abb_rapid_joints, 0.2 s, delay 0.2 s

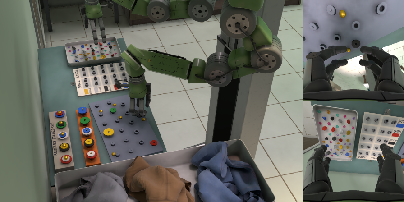R joints 35 -28 96 46 117 151 -8, 394 -418 164, 0 0 -100, 0 100 0, 126, tips 18 -74 147, 18 74 147, -18 74 147, -18 -74 147. L joints -34 -40 87 51 48 -132 137, 344 17 43, -9 6 -99, -58 -82 0, 28, tips 18 22 131, 18 -22 131, -18 -22 131, -18 22 131. Torso joints 716. Base. Camera 803 1208 1174, -30 -70 -65, -92 38 0
T_ROB_R: MoveAbsJ [35.1,-28.2,96.3,45.9,117.1,151.2,-7.9], vmax, fine, tool0;
T_ROB_R: g_MoveTo 126.1;
T_ROB_R: Set_thumb [18.4,-73.9,146.7];
T_ROB_R: Set_index [18.4,73.7,146.7];
T_ROB_R: Set_middle [-18.4,73.7,146.7];
T_ROB_R: Set_ring [-18.4,-73.7,146.7];
T_ROB_L: MoveAbsJ [-34.5,-40.0,86.9,51.2,48.0,-131.7,137.4], vmax, fine, tool0;
T_ROB_L: g_MoveTo 27.9;
T_ROB_L: Set_thumb [18.4,21.8,130.5];
T_ROB_L: Set_index [18.4,-22.1,130.8];
T_ROB_L: Set_middle [-18.4,-22.1,130.8];
T_ROB_L: Set_ring [-18.4,22.0,130.7];
Set_torso [716.2];
Set_base [0.0,0.0,0.0];

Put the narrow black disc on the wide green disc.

T_ROB_R: MoveAbsJ [35.1,-28.1,96.3,46.1,116.6,151.8,-8.4], vmax, fine, tool0;
T_ROB_R: Set_ring [-18.4,-73.6,146.7];
T_ROB_L: MoveAbsJ [-35.3,-41.0,86.4,52.9,49.6,-133.3,142.3], vmax, fine, tool0;
T_ROB_L: g_MoveTo 27.8;
T_ROB_L: Set_thumb [18.4,21.6,131.3];
T_ROB_L: Set_index [18.4,-21.6,131.1];
T_ROB_L: Set_middle [-18.4,-22.1,130.9];
T_ROB_L: Set_ring [-18.4,22.2,130.7];
Set_torso [714.9];
Set_base [0.1,0.0,0.0];
